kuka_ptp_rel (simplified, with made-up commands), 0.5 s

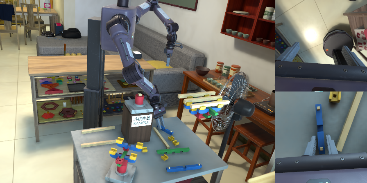R joints 35 41 -92 90 -20 -64 -41, 411 -221 19, 41 -30 -86, -59 -81 0, 25. L joints -46 120 25 118 -59 7 138, 398 332 289, 0 0 -100, 0 -100 0, 110. Torso joints 900. Base. Camera 357 -1580 854, -8 91 -41, 99 14 10

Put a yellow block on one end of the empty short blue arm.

R: PTP_REL {A1 -1.03, A2 4.71, A3 7.63, A4 8.58, A5 -10.36, A6 -3.45, A7 0.06}
R: GRIP(44.7)
